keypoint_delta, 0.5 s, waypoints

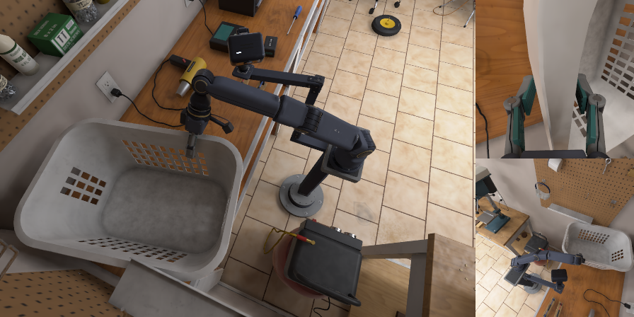R -162 638 325, -27 89 -37, -17 -42 -89, 50. Camera 856, -3 91 41, 100 3 0

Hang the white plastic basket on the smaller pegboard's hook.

R500502499492481462507518540
